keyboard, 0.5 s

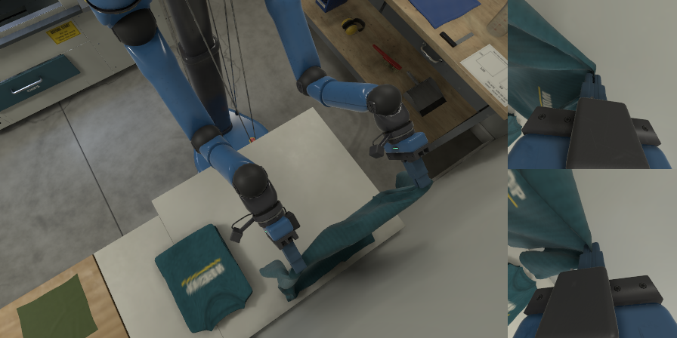R 100 668 -18, 49 38 -79, 20 -92 -33, 3. L 417 667 178, 48 38 -79, 20 -92 -33, 2. Base. Camera 1243, 0 95 30, 100 0 0

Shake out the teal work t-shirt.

R> a37 f48 w60 i5 j3 x3 L> a37 f49 w60 i5 j3 x2
